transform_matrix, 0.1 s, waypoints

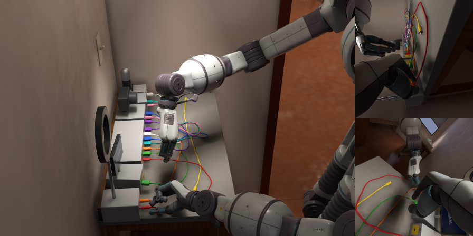R 642 156 122, 20 5 -98, -21 98 1, 8, tips 22 38 153, 24 78 155, 9 54 93. L 645 334 40, 83 18 -53, -28 95 -11, 4, tips 22 -41 153, 24 -75 155, 9 -54 93. Base. Camera 327 1274 1084, 19 -80 -57, -98 -21 -4
right matrix: -0.959 -0.206 0.196 0.642 -0.201 0.978 0.048 0.156 -0.202 0.007 -0.979 0.122; gripper: 0.008; thumb: 0.022 0.038 0.153; index: 0.024 0.078 0.155; middle: 0.009 0.054 0.093
left matrix: -0.483 -0.278 0.830 0.645 -0.238 0.954 0.182 0.334 -0.843 -0.109 -0.527 0.040; gripper: 0.004; thumb: 0.022 -0.041 0.153; index: 0.024 -0.075 0.155; middle: 0.009 -0.054 0.093
base: 0.000 0.000 0.000

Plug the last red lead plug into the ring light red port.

right matrix: -0.958 -0.206 0.197 0.642 -0.201 0.978 0.048 0.156 -0.203 0.007 -0.979 0.123; gripper: 0.007; middle: 0.009 0.053 0.092
left matrix: -0.482 -0.286 0.828 0.647 -0.241 0.952 0.189 0.335 -0.843 -0.109 -0.527 0.043; index: 0.023 -0.076 0.155
